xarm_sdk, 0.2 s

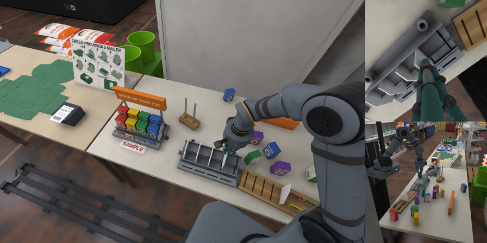R 387 203 131, 0 0 -100, 22 -97 0, 9. Base. Camera 3 207 817, 50 31 -81, 52 -85 0
arm.set_servo_cartesian([387.0, 202.9, 131.5, -179.9, -0.3, 12.9])
arm.set_gripper_position(58)
base.move(0.0, 0.0, 0.0)

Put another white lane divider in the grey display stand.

arm.set_servo_cartesian([387.1, 202.7, 125.6, -179.8, -0.8, 12.9])
arm.set_gripper_position(46)
